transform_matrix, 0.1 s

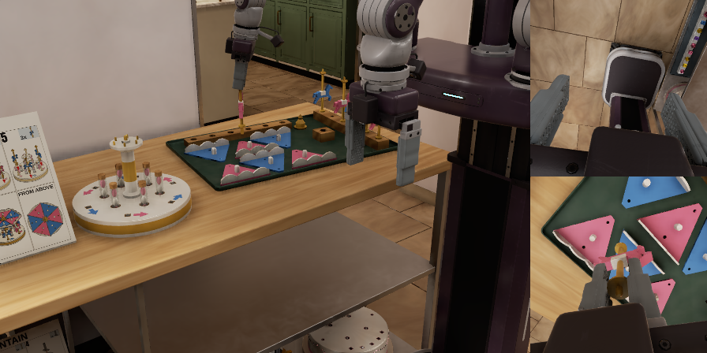R 199 -584 1040, 12 -11 -99, -66 -75 0, 21. L 439 167 1107, 0 0 -100, 0 -100 0, 94. Base. Camera 1074 770 1466, -53 -75 -40, -81 58 -2
right matrix: 0.738 -0.664 0.121 0.199 -0.654 -0.748 -0.114 -0.584 0.166 0.005 -0.986 1.040; gripper: 0.021
left matrix: 1.000 0.000 -0.001 0.439 0.000 -1.000 0.003 0.167 -0.001 -0.003 -1.000 1.107; gripper: 0.094
base: 0.000 0.000 0.000

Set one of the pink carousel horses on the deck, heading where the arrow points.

right matrix: 0.847 -0.509 0.152 0.264 -0.501 -0.861 -0.091 -0.568 0.177 0.001 -0.984 1.031; gripper: 0.012
left matrix: 1.000 0.000 -0.001 0.439 0.000 -1.000 0.002 0.167 -0.001 -0.002 -1.000 1.107
